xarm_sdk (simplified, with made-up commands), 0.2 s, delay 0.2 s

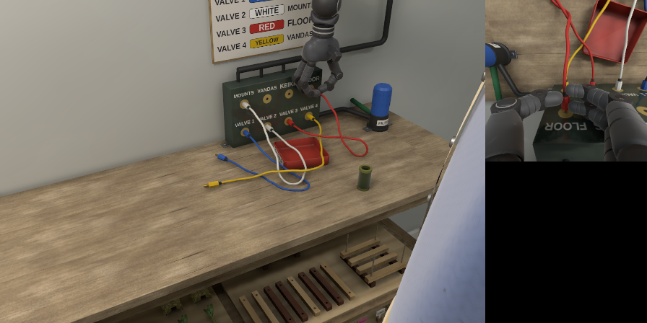R 748 -712 134, 6 -3 -100, 46 89 0, 6, tips 0 -17 159, 15 8 161, -15 15 161. Camera 99 365 650, 57 -64 -52, -76 -65 -3
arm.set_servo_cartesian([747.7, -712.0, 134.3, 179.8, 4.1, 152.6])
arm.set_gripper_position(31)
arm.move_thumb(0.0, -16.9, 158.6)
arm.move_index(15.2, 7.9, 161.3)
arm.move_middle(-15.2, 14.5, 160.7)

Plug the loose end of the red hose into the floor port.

arm.set_servo_cartesian([751.8, -713.1, 133.7, 179.8, 4.1, 152.9])
arm.set_gripper_position(0)
arm.move_thumb(0.0, -13.3, 156.9)
arm.move_index(15.2, 2.9, 158.1)
arm.move_middle(-15.2, 11.2, 159.1)
